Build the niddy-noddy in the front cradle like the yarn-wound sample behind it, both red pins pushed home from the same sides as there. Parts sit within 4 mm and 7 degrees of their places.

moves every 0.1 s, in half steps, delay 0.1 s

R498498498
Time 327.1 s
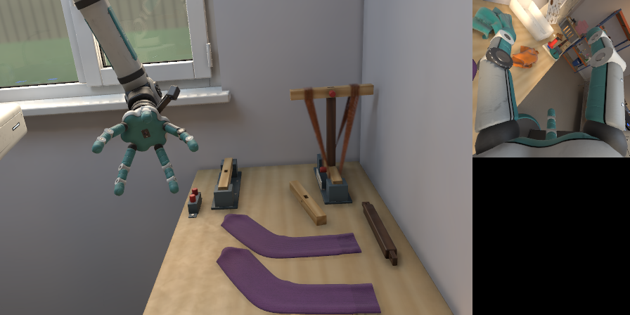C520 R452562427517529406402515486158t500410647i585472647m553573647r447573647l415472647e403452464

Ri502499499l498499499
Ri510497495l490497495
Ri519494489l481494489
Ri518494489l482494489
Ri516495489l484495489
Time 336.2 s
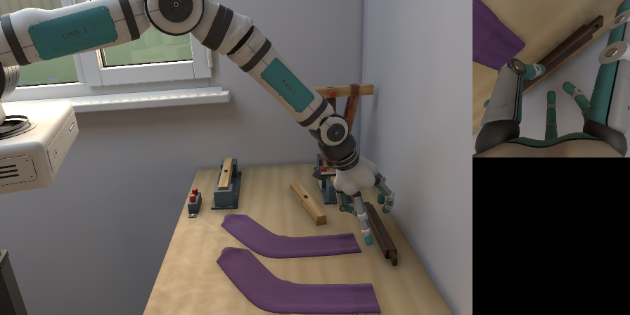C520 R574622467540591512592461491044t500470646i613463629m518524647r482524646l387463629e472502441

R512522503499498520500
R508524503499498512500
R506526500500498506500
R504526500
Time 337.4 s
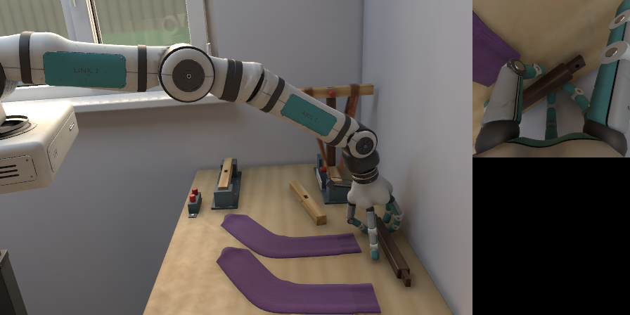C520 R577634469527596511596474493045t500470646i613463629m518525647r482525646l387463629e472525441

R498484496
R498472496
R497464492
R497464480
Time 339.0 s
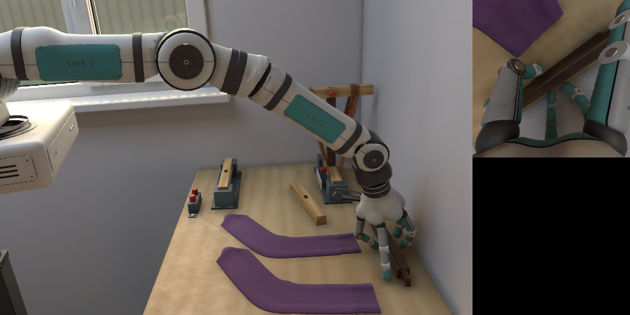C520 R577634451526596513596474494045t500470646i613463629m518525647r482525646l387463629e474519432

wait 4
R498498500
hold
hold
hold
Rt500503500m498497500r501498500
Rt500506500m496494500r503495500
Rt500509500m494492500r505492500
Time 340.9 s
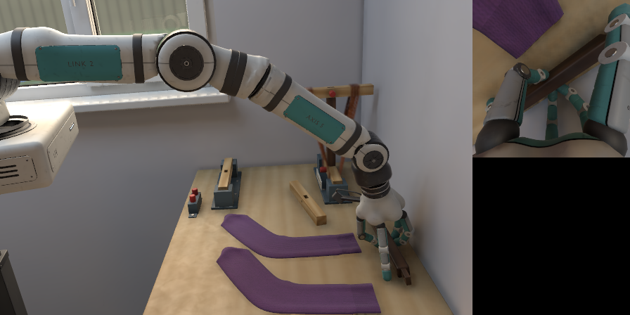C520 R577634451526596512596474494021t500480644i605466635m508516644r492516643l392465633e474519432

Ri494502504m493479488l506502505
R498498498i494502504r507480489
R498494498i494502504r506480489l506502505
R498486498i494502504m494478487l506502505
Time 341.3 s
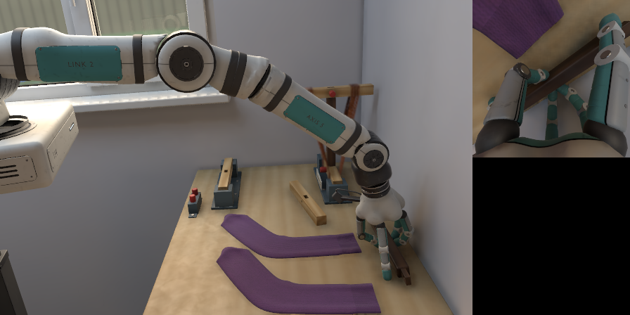C520 R577633451526596512597475494021t500480644i598468641m508516644r491516644l394466635e474519432

R498474500t500527481l506502505
R498460500
R490444505498496500500m495478487r505479488l503501502
R473434516490490503500
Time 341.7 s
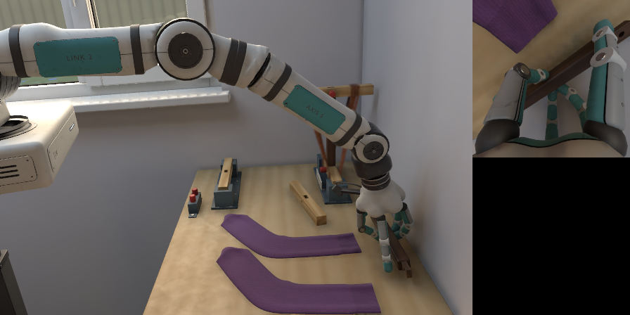C520 R576626452526596512596474495021t500480644i594470643m508516644r491516643l400468640e474510433

R453426535477482508500
R432426551467476512500t500528480m496478487r504479488l502500501
R424430557463472511500
R426436551461472511500m496477488r503479489l502500501
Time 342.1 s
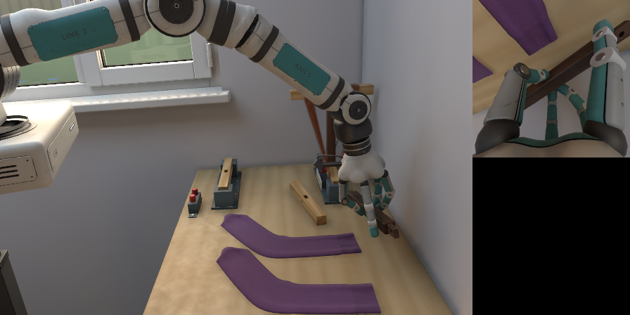C520 R563611461519598496597482516021t500480644i594470644m508516644r491516643l402468641e469492442

R439446540467478510500t500527481m497477488l502501501
R458462527477486506500
R477480512486492505500t500528480r502479489l502501501
R492492503m497477488l503501501
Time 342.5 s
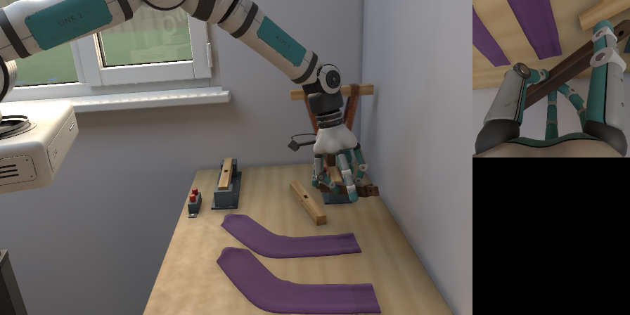C520 R554603467516597480595491530021t500480645i594470644m509515644r491516643l405469642e465485450

hold
Rm498477488r501479489l503501502
Rr500479489l504501502
B497501500
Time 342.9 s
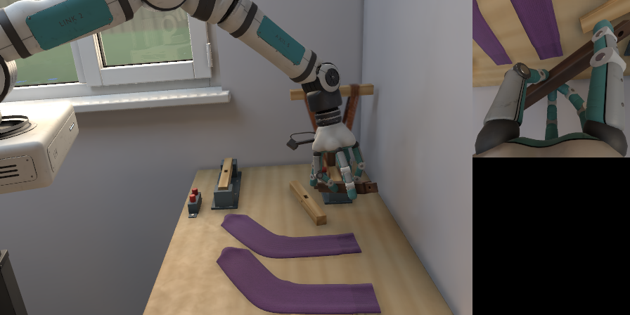C520 R554603467515597479595492530021t500480645i594470644m509515644r491515643l408470644e465485450

Rm499477488r500479490l502500500 B487504500
Rl501500500 B474508500
B460511500
Rm500477488r499478490 B450514500
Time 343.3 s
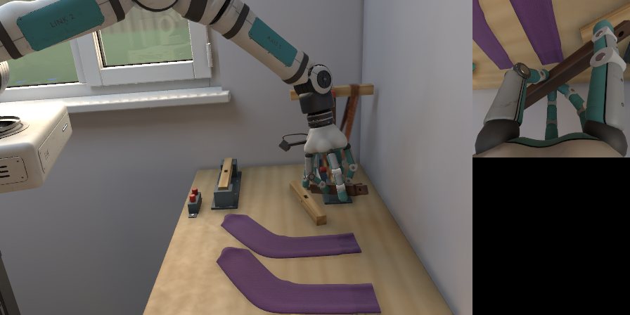C520 R544603468515597479595492530021t500480645i594470644m509515644r491515644l411471645e454484451

B444516500
B442517500
Rm501477489r498478490 B443517500
B448516499
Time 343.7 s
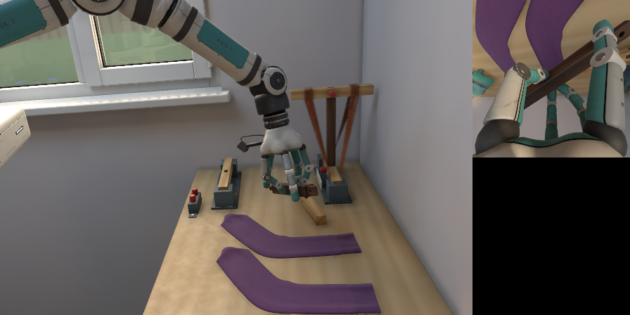C520 R518603470515597479595491530021t500480645i594470644m509515644r490515644l411471645e429485453

B456513500
Rm502477489r497479490 B467510500
R500500496 B480506500
hold
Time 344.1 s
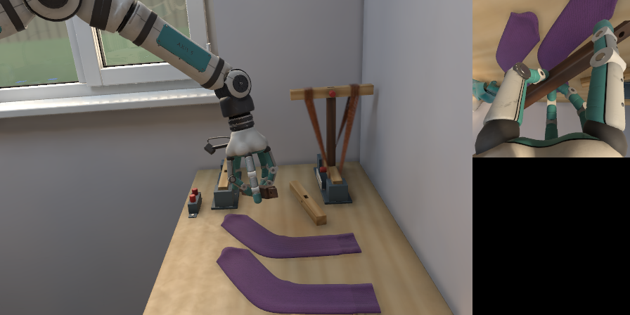C520 R501603471516597479595491530021t500480645i594470644m509515644r490515644l411471645e413486454

hold
Rt500529479m503477489r496479490
hold
hold
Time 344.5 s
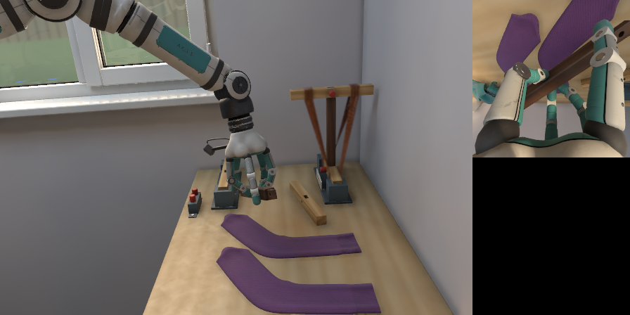C520 R503603470515597479595492530021t500480645i594470644m509515644r490515644l411471645e413485454

Rm504477489r495479491
hold
hold
R493492508496496496500m505477490r494479491
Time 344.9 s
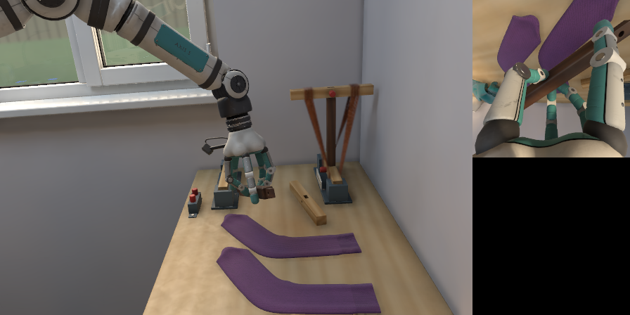C520 R502603471515597479595492530021t500479645i594470644m509515644r490515644l411471645e413485454

R486484521491490491500
R475474544485482483500
R465468562480476476500
R456462579476470472500
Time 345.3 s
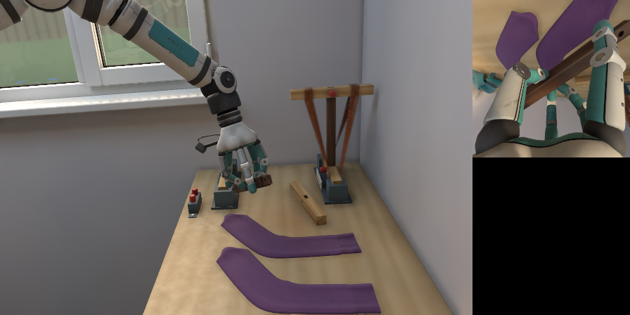C520 R498599479529591472589485543021t500479645i594470644m509515644r490515644l411471645e407479461

R451458589472464468500m506477490r493479492
R447460594470462466500
R447462598471460464500
R449466601471460464500
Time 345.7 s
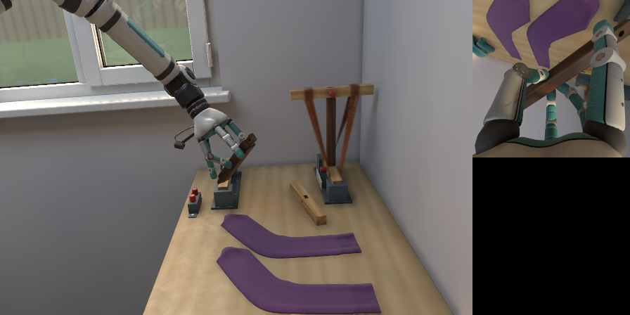C520 R488590500559574466568477569022t500479645i594470644m510515644r489515644l411471645e395472474

R448470603471460464500m507477490r494478491
R448474605469460462500
R448476607469458462500
R448480609471458462500
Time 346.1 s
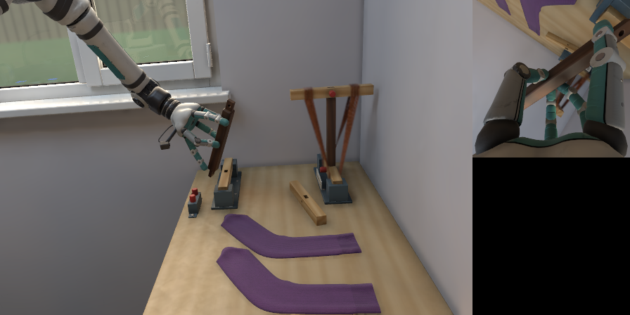C520 R479584520582550472542480589022t500479645i594470644m510515644r488515644l411471645e387475484

R448484605471460462500
R451490595474462466500
R456494579478468470500t500530478m508477491
R468496556483478479500
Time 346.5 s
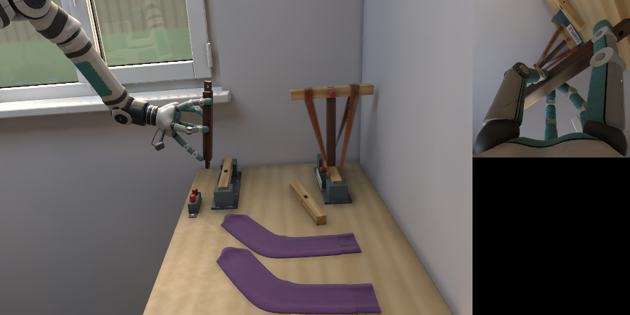C520 R468581545598520493508495600022t500479645i594470644m510515644r488515645l411471645e377486497

R479496535491486485500
R491496513497492492500
hold
hold
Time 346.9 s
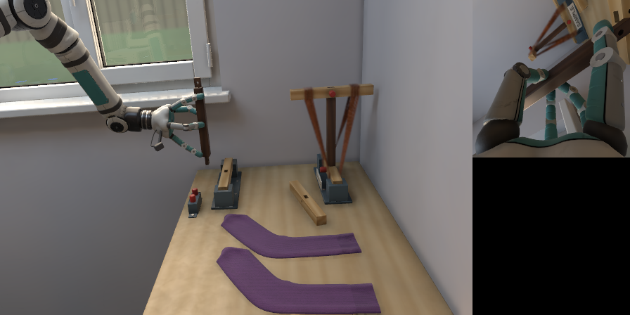C520 R466581550599513499501499600023t500479645i594470644m512514645r488515645l411471645e375489499

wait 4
R498496496
hold
hold
Rm505477489r494478490
hold
R502498496
R506500496
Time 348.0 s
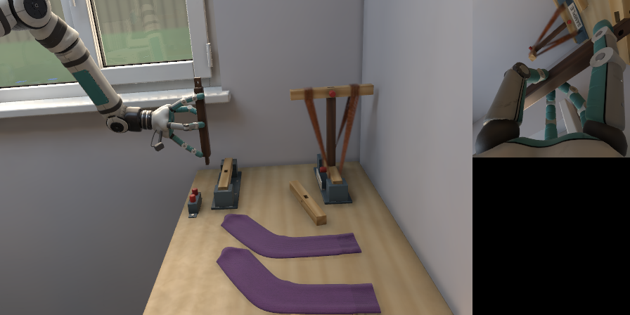C520 R466581550599513499501499600023t500479645i594470644m512514645r488515645l411471645e376489499

R514504497500498500500
R522506500500496502500
R530510498502494502500
R536512497
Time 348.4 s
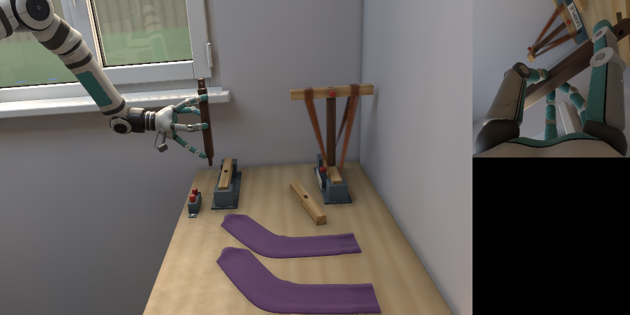C520 R470582550599514501499499600023t500479645i594470644m512514645r488515645l411471645e378491498

R538514497500494500500
R534510498500494500500
R526508496
R514504497502498502500
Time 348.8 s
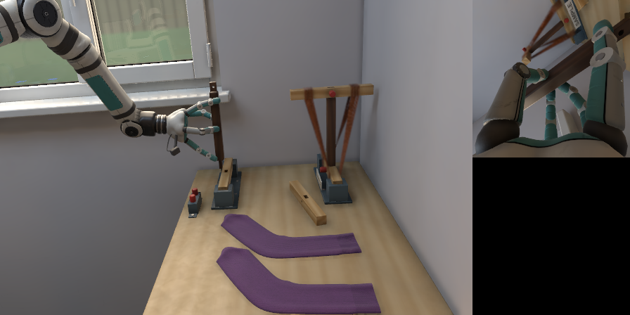C520 R478585550599514504496498600023t500479645i594470644m512514645r488515645l411471645e383495496

R506500496m504478490
R502496496500498500500
hold
hold
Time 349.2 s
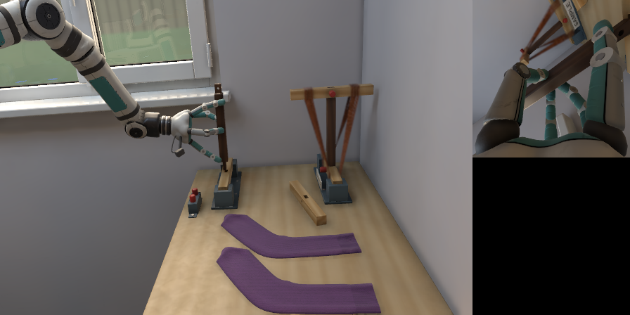C520 R480586550599515506495498600023t500479645i594470644m512514645r488515645l411471645e384495496

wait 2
R498498498
R498502500500502500500
R498504500500504500500
R498506498
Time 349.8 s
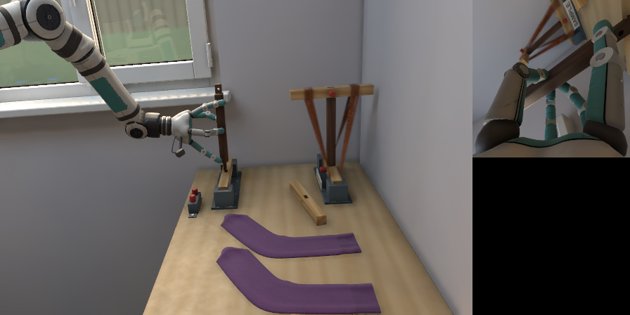C520 R480587551599515504496498600023t500479645i594470644m512515645r488515645l411471645e383496496

R498508496
R498508496
R498506498
R498510498
